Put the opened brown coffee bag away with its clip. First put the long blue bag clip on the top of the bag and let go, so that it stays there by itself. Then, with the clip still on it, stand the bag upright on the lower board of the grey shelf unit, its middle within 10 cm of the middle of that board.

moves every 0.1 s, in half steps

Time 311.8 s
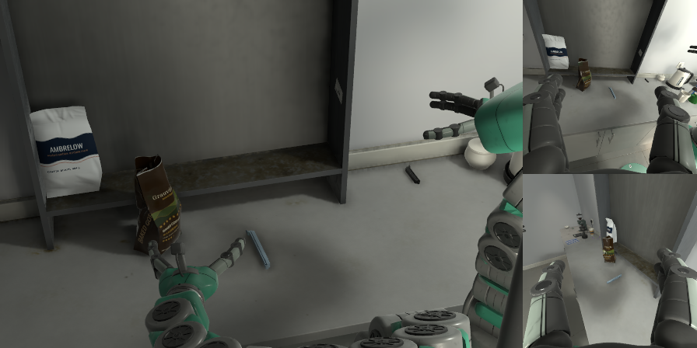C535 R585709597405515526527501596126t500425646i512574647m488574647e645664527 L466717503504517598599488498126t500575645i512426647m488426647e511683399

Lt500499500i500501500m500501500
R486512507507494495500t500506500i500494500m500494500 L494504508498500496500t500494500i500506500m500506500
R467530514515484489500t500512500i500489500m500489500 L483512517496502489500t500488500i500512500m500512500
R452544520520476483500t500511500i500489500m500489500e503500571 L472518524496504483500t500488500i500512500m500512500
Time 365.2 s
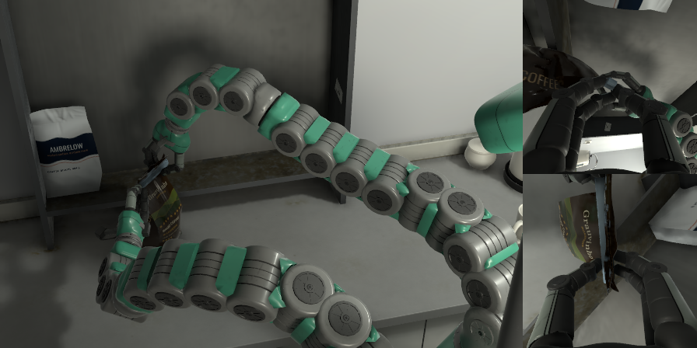C535 R432770642462591519419458541011t500483645i512511647m488511646e514720602 L423772619505483598489402484000t500510645i512488647m488502642e444741511

hold
hold
Rt500520491i500484493m500485494
Rt500522490i500483492m500484493
Rm500483493
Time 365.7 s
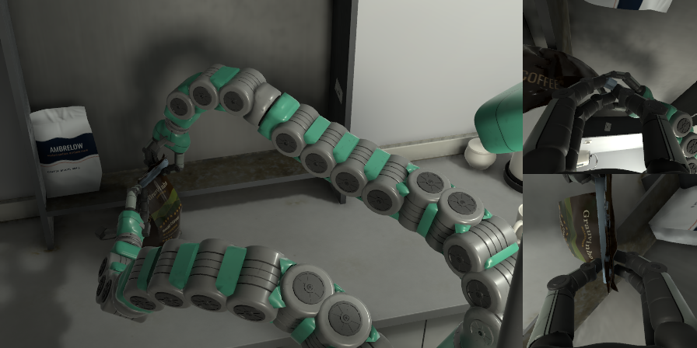C535 R432770642462591519419458541010t500484645i512511647m488511646e514720602 L423772619505483598489402484000t500510645i512488647m488502642e444741511

hold
Ri500482492
hold
hold
Rt500526486i500479490m500480490
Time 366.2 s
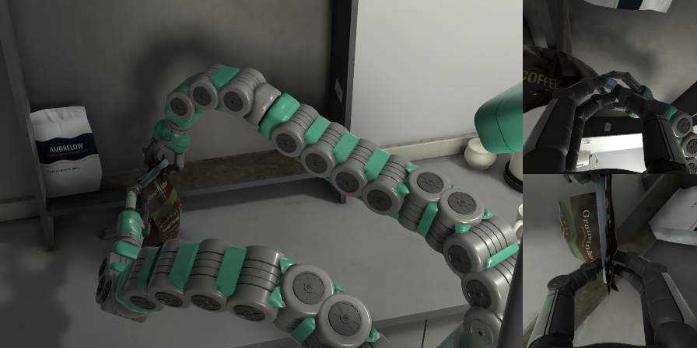C535 R432770642462591519419458541010t500484645i512511647m488511647e514720602 L423772619505483598489402484000t500510645i512488647m488502642e444741511

Rt500527486m500479490
Ri500478489
hold
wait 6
Rt500529484i500476488m500477488
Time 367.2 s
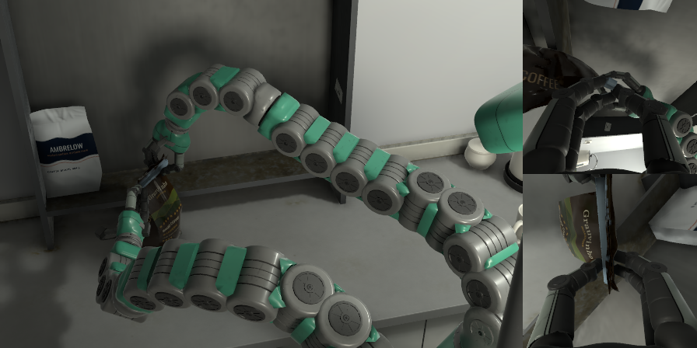C535 R432770642462591519419458541010t500484645i512511646m488511646e514720602 L423772619505483598489402484000t500510645i512488647m488502642e444741511

Rt500530483i500475487m500476488
Rt500531482m500475487
Rt500528483i500476487
hold
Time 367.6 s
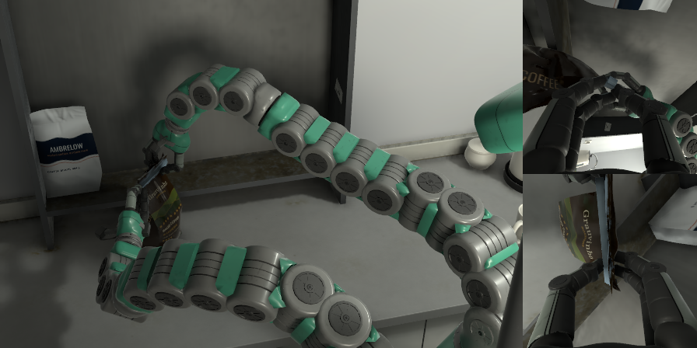C535 R432770642462591519419458541006t500487644i512510646m488509646e514720602 L423772618505483598489402484000t500510645i512488647m488502642e444741511

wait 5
Rt500520490i500482492m500484493
Rt500506498i500495498m500495498
Rt500499500i500501500m500501500
Rt500499500i500501500m500501500
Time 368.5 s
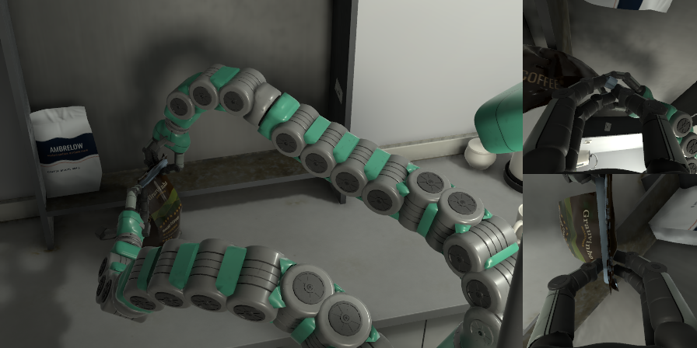C535 R432769642462591519419458541009t500484645i512511647m488511646e514720602 L423772619505483598489402484000t500510645i512488647m488502642e444741511

Rt500499500i500502500m500502500
Rt500499499i500502499m500502499
Rt500494500i500508500m500508500
Rt500486500i500515500m500516500
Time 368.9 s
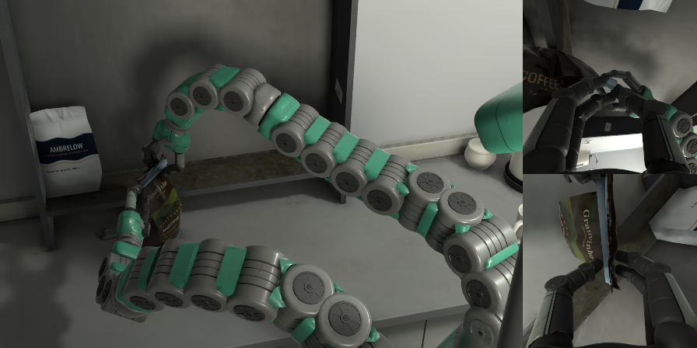C535 R432770642462591519419458541018t500480645i512516646m488516646e514720602 L423772619505483598489402484000t500510645i512488647m488502642e444741511

Rt500484501i500516501m500517501
Rt500490500m500512500
Rt500497500i500506500m500505500
hold
hold
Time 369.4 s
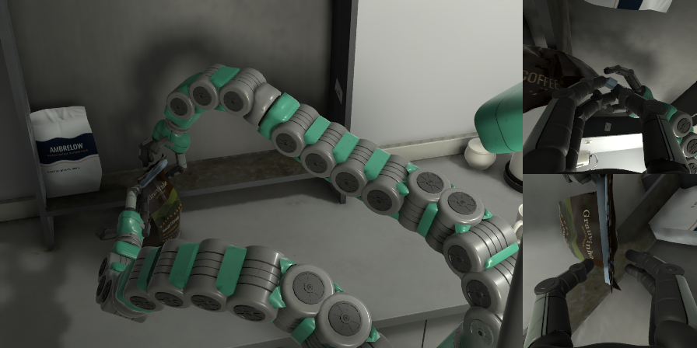C535 R432770642462591519419458541044t500469645i512530647m488530646e514720602 L423772619505483598489402484000t500510645i512488647m488502642e444741511

hold
L500500500498500499500
L500498500495500490500
R500498500 L500496500491500479500
R505486497499500502500 L502496501487500476500
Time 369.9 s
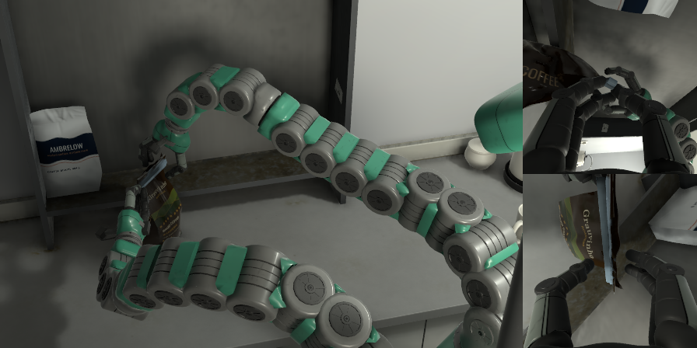C535 R432769642462591519419458541044t500469645i512530647m488530646e514720602 L423771618504486599482403487000t500510645i512488647m488502642e445738510

R506474492495498503500 L502494501487500476500
R499476486488494508500 L500496500487500476500
R489484483484490513500e516500524 L500498500487500476500
R486492483483488514500e516494524 L502496501487500476500
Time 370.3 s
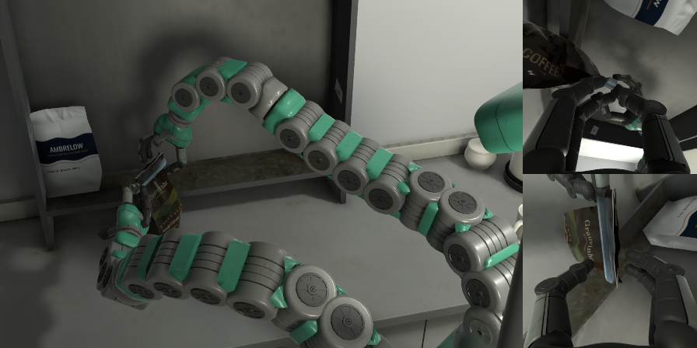C535 R432765639457590510420457541044t500469645i512530647m488530646e517719605 L423771619502496600464407497000t500510645i512488647m488502642e446731509

R483496483481488516500e512514529 L498496499488500477500
R482498485481488516500 L498496499488500477500
R485500487483490514500 L500496500488500477500
R491504492489494507500 L499496502493500486500
